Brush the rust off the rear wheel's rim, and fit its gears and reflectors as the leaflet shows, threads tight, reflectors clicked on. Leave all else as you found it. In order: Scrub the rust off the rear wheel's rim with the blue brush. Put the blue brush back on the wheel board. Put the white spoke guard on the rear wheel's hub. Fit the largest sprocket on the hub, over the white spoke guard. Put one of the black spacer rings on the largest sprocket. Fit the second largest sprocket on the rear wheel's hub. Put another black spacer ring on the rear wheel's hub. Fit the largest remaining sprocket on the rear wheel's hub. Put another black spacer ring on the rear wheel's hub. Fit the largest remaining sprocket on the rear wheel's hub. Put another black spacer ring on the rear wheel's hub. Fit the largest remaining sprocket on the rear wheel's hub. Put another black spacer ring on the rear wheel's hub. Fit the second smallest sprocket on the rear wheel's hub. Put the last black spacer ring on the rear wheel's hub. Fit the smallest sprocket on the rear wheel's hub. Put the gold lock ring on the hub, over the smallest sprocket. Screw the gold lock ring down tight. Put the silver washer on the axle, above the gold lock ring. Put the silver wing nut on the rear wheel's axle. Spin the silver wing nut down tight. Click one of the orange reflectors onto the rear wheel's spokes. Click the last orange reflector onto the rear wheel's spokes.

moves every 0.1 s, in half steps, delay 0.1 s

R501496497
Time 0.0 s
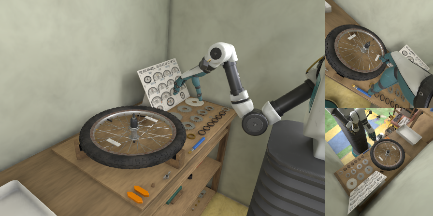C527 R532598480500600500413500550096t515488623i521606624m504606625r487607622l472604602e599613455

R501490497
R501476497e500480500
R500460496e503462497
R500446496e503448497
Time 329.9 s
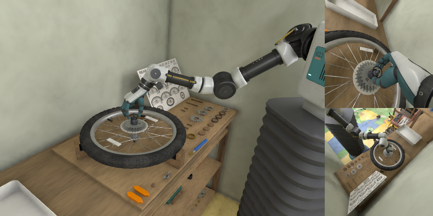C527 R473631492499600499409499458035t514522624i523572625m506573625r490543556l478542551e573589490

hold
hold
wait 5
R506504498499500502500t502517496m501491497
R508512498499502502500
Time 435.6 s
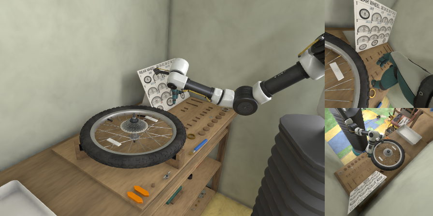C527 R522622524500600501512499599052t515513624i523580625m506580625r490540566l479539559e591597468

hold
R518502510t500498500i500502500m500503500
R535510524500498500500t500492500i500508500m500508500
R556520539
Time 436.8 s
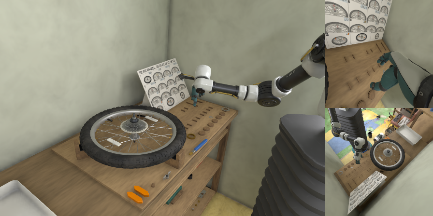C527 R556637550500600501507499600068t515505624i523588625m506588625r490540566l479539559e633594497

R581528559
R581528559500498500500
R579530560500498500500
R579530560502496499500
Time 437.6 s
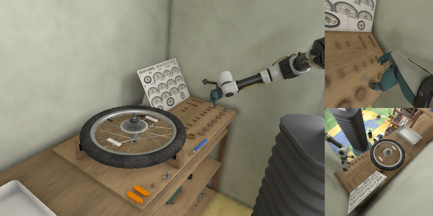C527 R590651576500600501502499600068t515505624i523588625m506588625r490540566l479539559e655568513

R578528558502496499500
R576528555502496499500
R571526549
R556518539500498500500
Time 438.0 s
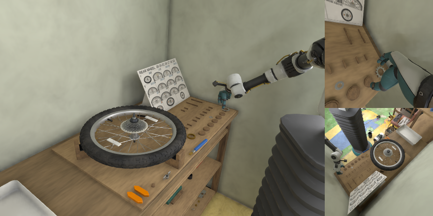C527 R607658589500600501500499600068t515505624i523588625m506588625r490540566l479539559e657571511

R538510524
R518502510
hold
hold
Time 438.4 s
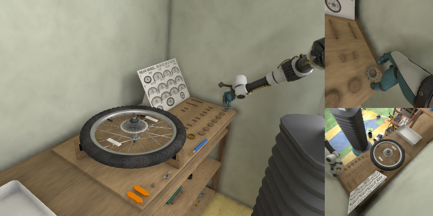C527 R614661594500600501499499600068t515505624i523588625m506588625r490540566l479539559e656574510

hold
hold
hold
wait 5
R499492494
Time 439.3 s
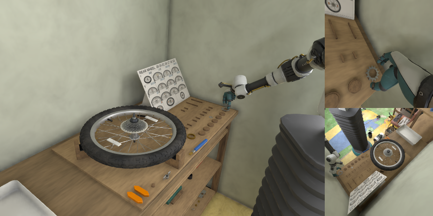C527 R613661594500600501499499600068t515505624i523588625m506588625r490540566l479539559e656574510

hold
hold
hold
R500496496502490499500
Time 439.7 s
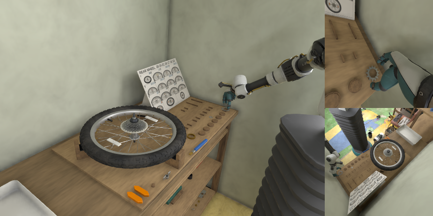C527 R613660594500600501499499600068t515505624i523588625m506588625r490540566l479539559e657573510

R500498496502480499500
R501496497500476500500
R499496498501476502500
R499496498501476502500
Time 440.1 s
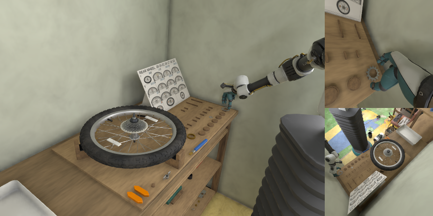C527 R613661594499600502483498599068t515505624i523588625m506588625r490540566l479539559e658572510

R500498496500476500500
R500496496500474500500
R500496496500474500500
R500496496500476500500
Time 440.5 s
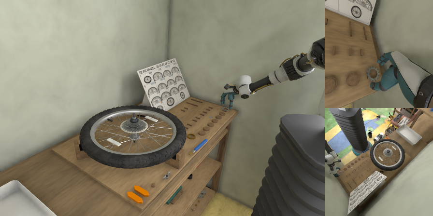C527 R613662594499600501465498594068t515505624i523588625m506588625r490540566l479539559e658571510

R497496495502476499500
R497496495502478499500
R499496494500480500500
R499494494500488500500
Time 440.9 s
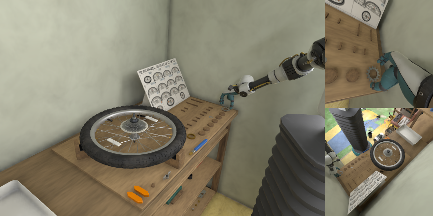C527 R613662595499600501450498587068t515505624i523588625m506588625r490540566l479539559e657571511

hold
hold
hold
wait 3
R500494488
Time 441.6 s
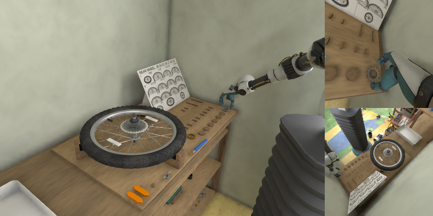C527 R613662595499600502449498586068t515505624i523588625m506588625r490540566l479539559e657571511

hold
R499494491
hold
hold
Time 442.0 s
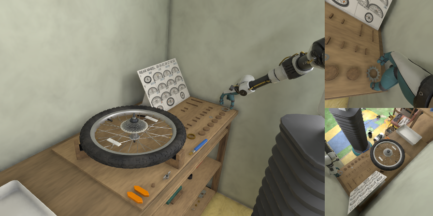C527 R613662594499600502449498586068t515505624i523588625m506588625r490540566l479539559e657571511

R499508491
R499522491
R500526493
R499520494
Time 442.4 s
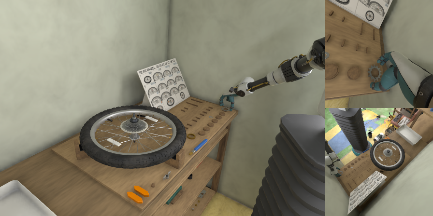C527 R613666594499600501449498586068t515505624i523588625m506588625r490540566l479539559e654576509

R498510492
hold
hold
Rt500508500i500494500m500494500
R499494494500500500500t500514500i500488500m500488500
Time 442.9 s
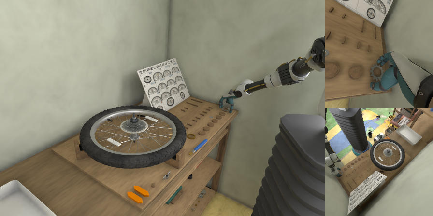C527 R613669594499600502449498586068t515505624i523588625m506588625r490540566l479539559e652578508

Ri500488500m500488500
Rt500503500i501500500m500499500
Rt500506500i500499500m500500499r500500499l500500499
Rt501509499m500498499r500500497l501500497
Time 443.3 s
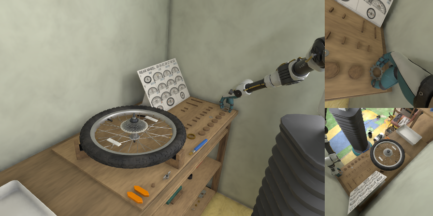C527 R613668594499600501448498586053t515512624i524580626m506580625r490540566l479539559e652578508

Ri499497499
Rt500509499i499496499m500495499r500500497l501501497
Ri500494499r500500497l501501497
Rm500495500
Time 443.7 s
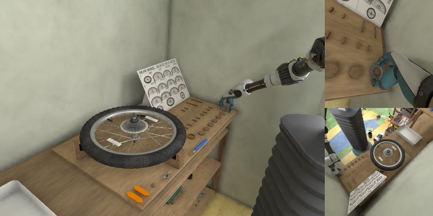C527 R613668594499600501449498586051t515514624i523580625m506580625r490540562l479539556e652578508

Rt500509499i500495500r500500497l500500498
R499488494r500500497l500500498
R498480492
R494474490
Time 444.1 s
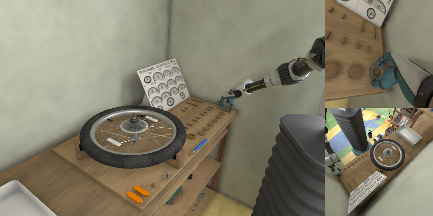C527 R613668594499600501449498586050t515514624i524579625m506579625r491540559l479540553e653577509

R487472487r499501498l500501499
R484472484
R484476484
R489484485r500502499l500501499
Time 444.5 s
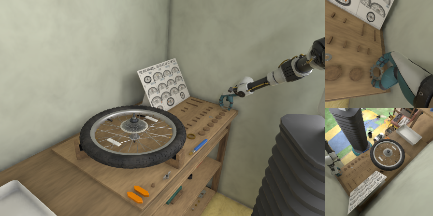C527 R611663593499600502448498586050t515514624i524579625m506579625r490541557l479541552e657572510

hold
hold
hold
R484488484
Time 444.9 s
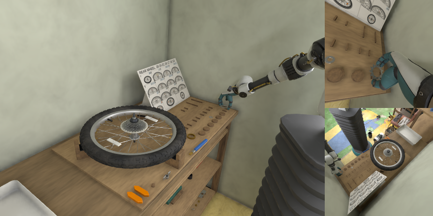C527 R610663592499600501449498586050t515514624i524579625m506579625r490542556l478542551e658571510

R467484471
R457482463
R454482462500498500500
R449484460
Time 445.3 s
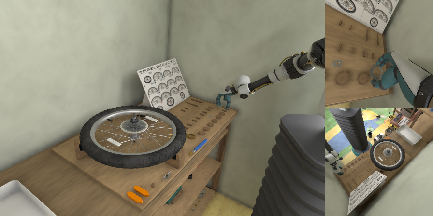C527 R603661587499600502448498586050t515514624i524579625m506579625r490542556l478542551e659569511

R443486459498496501500
R429486454498494501500
R418484448497490499500
R411482443497488499500
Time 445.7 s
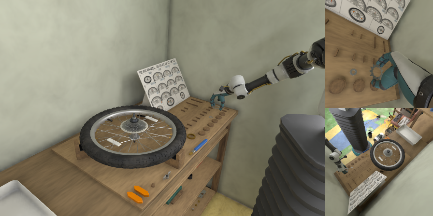C527 R590659579498600501445499584050t515514624i524579625m506579625r490542556l478542551e657571511

R413482442498488501500
R413480442500490500500
R415478443500490500500
R415472443500490500500
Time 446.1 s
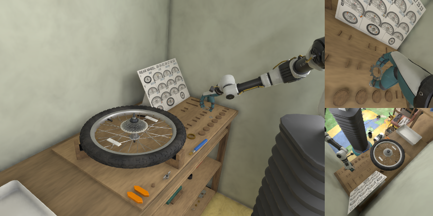C527 R571655568499600500439499579050t515514624i524579625m506579625r490542556l478542551e651579508

R415470443500490500500
R417468442500490500500
R417466442502490499500
R418464444502492499500
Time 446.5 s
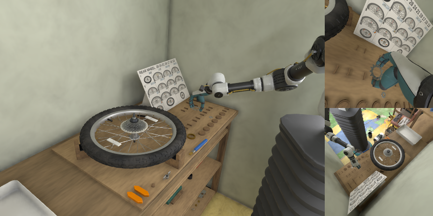C527 R554650556499600499433500574050t515514624i524579625m506579625r490542556l478542551e642588502

R418462444501492502500
R421460444501492502500
R422460446502492499500
R422460446500492500500
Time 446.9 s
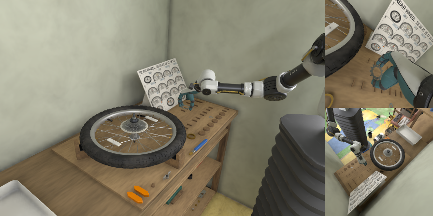C527 R536642544499600500429499570050t515514624i524579625m506579625r490542556l478542551e627596494

R420460443500492500500
R423460443500490500500
R422460442500490500500
R424464442500488500500
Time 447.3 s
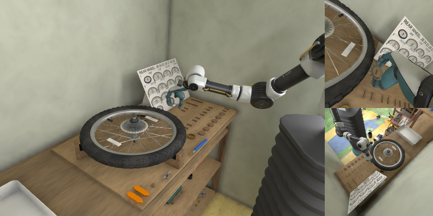C527 R519634533499600500424499565050t515514624i524579625m506579625r490542556l478542551e610598484

R422464439500488500500
R423466436500486500500t502509500m500495499r500501499
R425468435501486502500
R425472432501484502500
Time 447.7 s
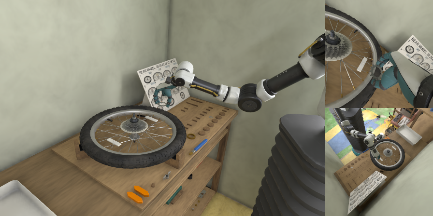C527 R503628520499600500418500558050t515514624i524579625m506579625r490543556l478542551e593596473

R427474431503482501500
R428476429503480501500
R430482428503480501500t499509499
R430486425503478501500
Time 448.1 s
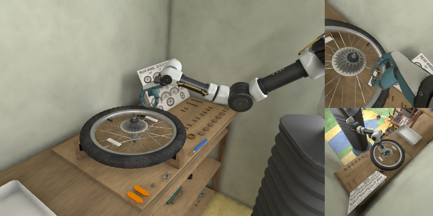C527 R487624506499600501411499546050t516514625i524579625m506579625r490543556l478542551e580589463

R436492426504478500500
R454508441504482500500
R471524462503488501500
R487532482
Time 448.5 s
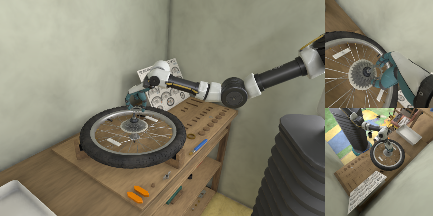C527 R474625493500600503406499533050t515514625i524579625m506579625r490543556l478542551e572582455

R499532494
R503520498
R503506498501500502500
hold
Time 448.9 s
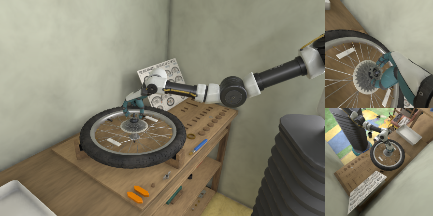C527 R473631492499600503405498532050t515514625i524579625m506579625r490543556l478542551e572582455

hold
hold
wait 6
R505496501
hold
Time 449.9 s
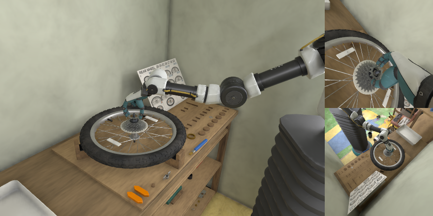C527 R473631492499600504405498532050t515514625i524579625m506579625r490543556l478542551e572582455

hold
R502496499
hold
hold
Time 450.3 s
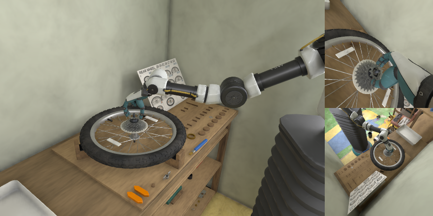C527 R473631492499600504405498532050t515514625i524579625m506579625r490543556l478542551e572582455

R502504496499500498500
R502512496
R502512496497500499500
R502506499
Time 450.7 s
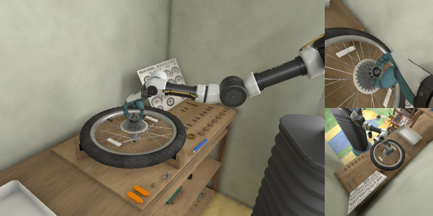C527 R473634492500600502405499532050t515514625i524579625m506579625r490543556l478542551e571581455

R502502499
R502502499
R502500496
hold
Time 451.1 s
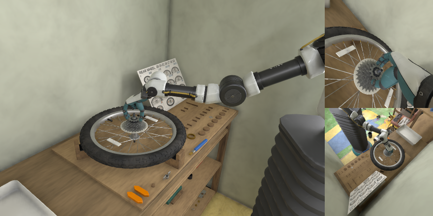C527 R473635492500600502405499532050t515514625i524579625m506579625r490543556l478542551e571581455

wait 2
Rt500505499i499498500m500498499
Rt501500500i500499500m500499500
Rt500498500i500502500m500502500
Rt500496500i500504500m500504500
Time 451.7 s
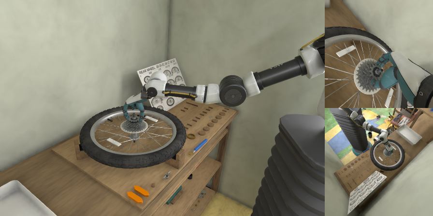C527 R473635492500600502405499532052t515513625i524580625m506580625r490543556l478542551e571581455

Rt500492500i500509500m500510500r500499502l500499501
Rm500508500r500497503l501497503
Rt500496500m500505500r500498506l501498505
Ri500501500r500499504
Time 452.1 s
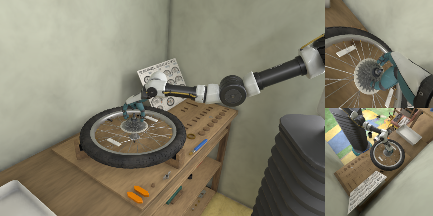C527 R473635492500600502405499532068t515505625i524588625m506588625r490541558l479540553e571581455

R503488498r500500503l500500502
R503474498r500500502l500500502
R503460498r500500502
R503448498r500500502l500500502
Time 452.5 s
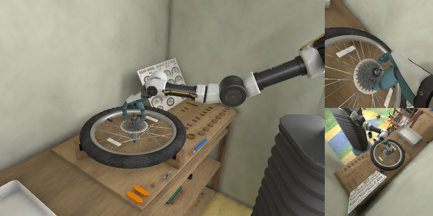C527 R473632492500600502405499532068t515505625i524589625m506589625r490540562l479539557e572581455

R503448498r500500502l500500502
R501458497r500500502
R501474497r500500502l501500502
hold
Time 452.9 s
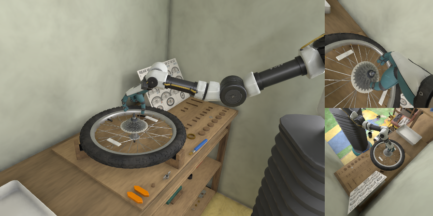C527 R473623492500600502405499532068t515505625i524588625m506589625r490540565l478539559e571581456

R503494498
hold
hold
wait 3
R520498507500504500500t500504500i500495500m500495500
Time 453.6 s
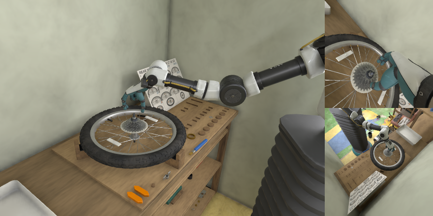C527 R473622492500600502405499532068t515505625i524588625m506589625r490541566l479539560e571581456

R538500517500508500500
R561504529497512499500t500504500i500495500m500495500
R580506537497518499500t499500500i500499500m500499500
R592510539498520497500t500507500i499496500m500496500r500500499l500500499
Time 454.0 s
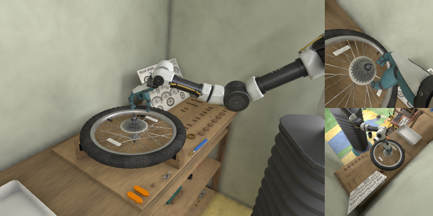C527 R485624498500600501409500541060t515509625i524583625m506584625r490541566l479539560e581591460

R596510537498518497500t500503500i500499500m500499500r500499500l500500499
R598510533500518496500t501509499i499495499m500495499r500500499
R600512527500518496500t500499500i500501500m500501500r500500501l500500501
R601514522500516496500i500501500m500501500l500500501
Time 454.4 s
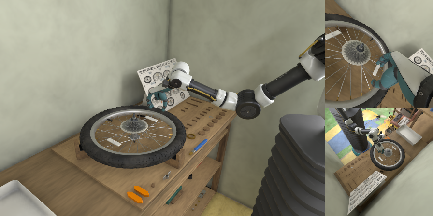C527 R505627505502600500415502552050t515515624i523580625m506580625r490540565l479539559e598602468

R599516518501516495500
R600520516501516495500
R599524511501516495500
R596534509502514496500
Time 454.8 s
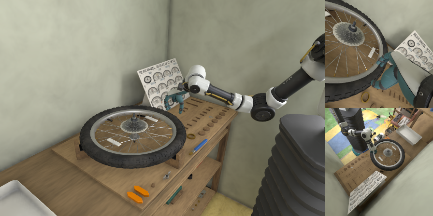C527 R527632509505600501422504562055t515512625i524582625m506582625r490540566l479539560e618607476

R589546506502514499500
R576564504501514502500
R560576504500512504500
R541586503499508505500
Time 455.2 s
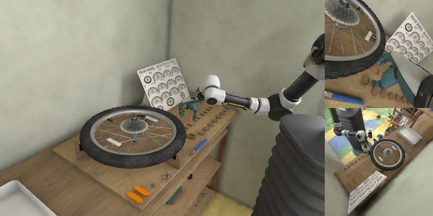C527 R543645511504600501428502569055t515512625i524582625m506582625r490540566l479539560e637608479

R528584500500504507500
R517566497500502507500
R510546497
R503520498499500503500
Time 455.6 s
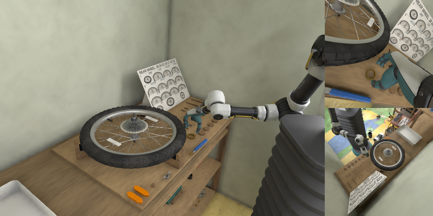C527 R547659511500600501429499571055t515512625i524582625m506582625r490540566l479539560e643610475

R501506497
hold
hold
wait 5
R496498498
